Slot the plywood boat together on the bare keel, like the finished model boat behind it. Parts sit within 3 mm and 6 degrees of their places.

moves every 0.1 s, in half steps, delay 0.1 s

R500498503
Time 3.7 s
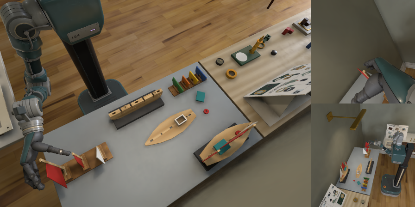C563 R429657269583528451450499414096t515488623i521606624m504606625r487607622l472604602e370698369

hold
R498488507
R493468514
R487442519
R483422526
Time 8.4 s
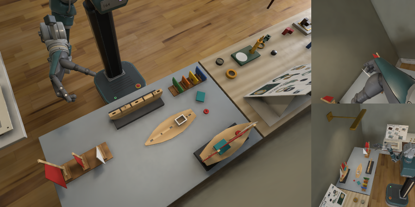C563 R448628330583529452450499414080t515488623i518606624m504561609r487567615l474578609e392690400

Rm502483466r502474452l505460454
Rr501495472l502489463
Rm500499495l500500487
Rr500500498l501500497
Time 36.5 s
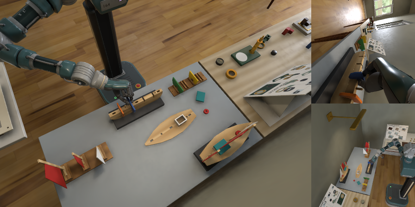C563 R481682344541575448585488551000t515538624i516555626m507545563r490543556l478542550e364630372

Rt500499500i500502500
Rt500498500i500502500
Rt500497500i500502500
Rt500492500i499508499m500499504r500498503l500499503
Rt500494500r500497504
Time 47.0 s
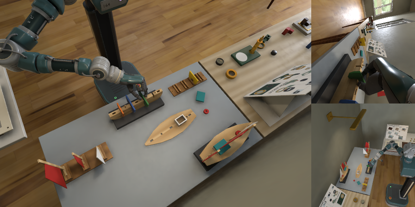C563 R496682352540576449586487549008t514530624i516562625m506544565r490542558l478541553e376637366

R500492503r500499503l501498504
R500478503i500499500m500500502r500500502l501499503
R508464506t501500500m500500502r500500502
R522456516t500505500m500500502r500500502
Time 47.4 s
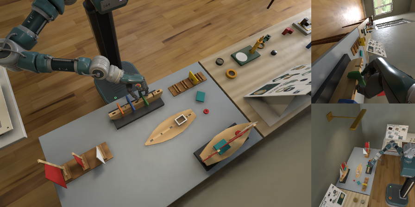C563 R496680351540576449586487549018t516521624i515566626m506544571r490541563l479539558e376636366

R545460530t499507500m500500502r500500502l500500501e538498480
R570468543498500501500m500500502l500500501
R589480555m500500502r500499501
R597494564498498501500
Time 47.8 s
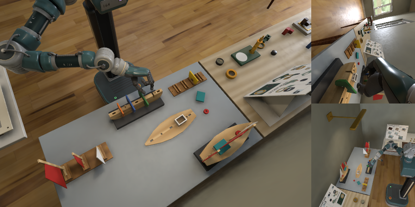C563 R503673356540576449586488549012t515527624i515565626m506543573r490541565l479539559e383637362

R596506567498498501500
R596514567
R596520567498500501500
R595526566
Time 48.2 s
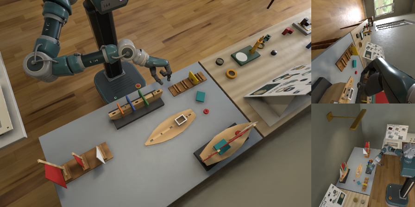C563 R523673369540576449586489550011t515528624i515565626m506543574r490540566l479539559e405645359

R595530566498500501500
R592532565
R590532562498498501500e600524529
R584530556498498501500
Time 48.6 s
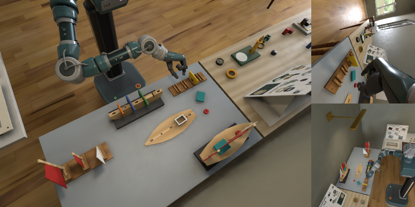C563 R544680383539576448586490550011t515528624i515565626m506543574r490540566l479539559e433654364

R574526544
R557522535498500501500
R537514524
hold
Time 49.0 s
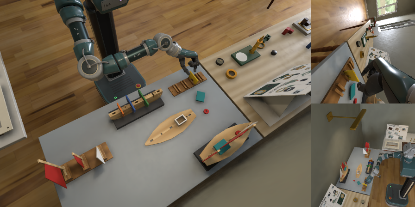C563 R557685391538576448586492551011t515528624i515565626m506543574r490540566l479539559e444656369

hold
R498498501
hold
R501500502
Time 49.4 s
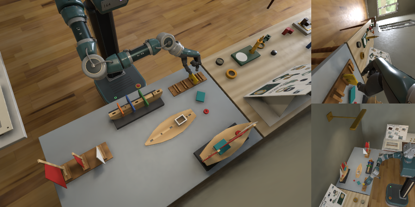C563 R559686392538576448586492551011t515528624i515565626m506543574r490540566l479539559e447657370

R503510500
R503520497
R503524497
R503520497
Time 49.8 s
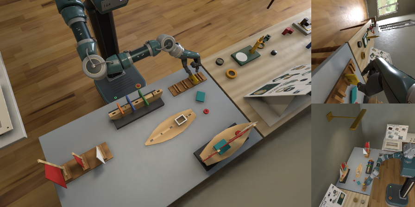C563 R560689391538576448586492551011t515528624i515565626m506543574r490540566l479539559e446658371

R502520499
R500518500
R500512500
hold
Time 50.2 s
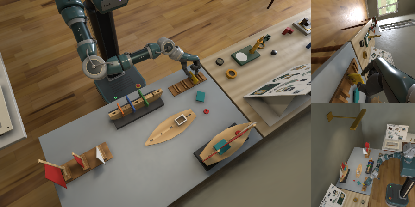C563 R560692391538576448586492551011t515528624i515565626m506543574r490540566l479539559e446660371

R501500502
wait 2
Rt500504500i500493499
hold
Ri501494500
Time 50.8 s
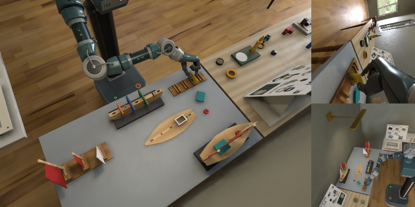C563 R560692391538576448586492551006t515531624i515560625m506543574r490540566l479539559e446660371

Rt500503500i500496500
Rt500503500i500496500
Rt500503500i500495500
Rt500504500i501495500
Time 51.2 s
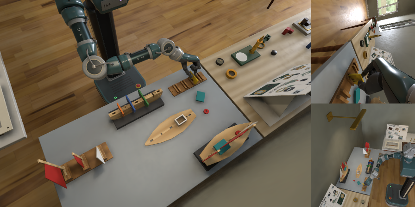C563 R560692391538576448586492551000t515534624i516556626m506543574r490540566l479539559e446660371

Rt500504500i501495500
Rt500504500
Rt501503499i501495498
Rt501507497i501491496m500500498r500501498l500501498
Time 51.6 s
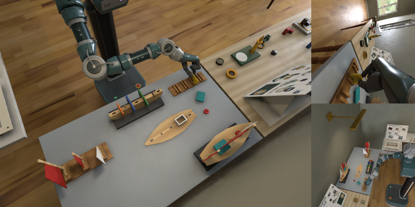C563 R560692391538576448586492551000t515536625i517553626m506543574r490540566l479539559e446660371

Rt502511496i502488495m500500497r500500497l501500497
R500498503t501511496m500500497
R500494503m500500497r500500497l501500497
R500486503m500500497r500500497
